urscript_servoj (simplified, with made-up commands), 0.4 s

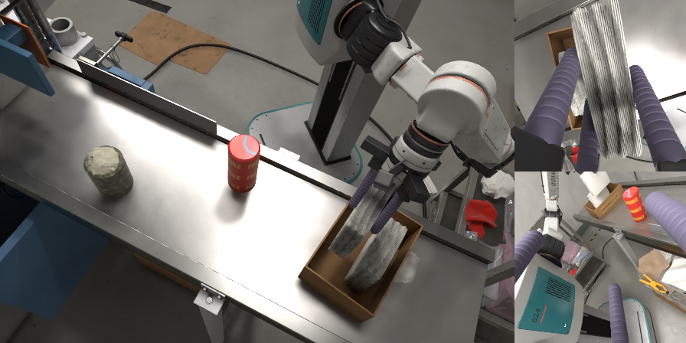R joints 146 61 58 113 25 -66 113, 450 -57 1308, -14 96 -24, 95 20 25, 116. L joints 108 113 119 112 -34 -148 -91, 312 676 1175, 36 26 -90, 58 -81 0, 55. Torso joints 678. Camera 636 855 1803, -21 -44 -87, -95 32 7
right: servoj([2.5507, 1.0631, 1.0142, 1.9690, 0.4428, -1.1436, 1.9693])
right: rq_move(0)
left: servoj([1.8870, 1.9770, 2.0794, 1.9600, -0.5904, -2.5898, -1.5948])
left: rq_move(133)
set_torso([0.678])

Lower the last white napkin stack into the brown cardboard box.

left: servoj([2.0692, 2.0816, 1.8198, 2.0672, -0.7889, -2.4349, -1.7285])
left: rq_move(149)
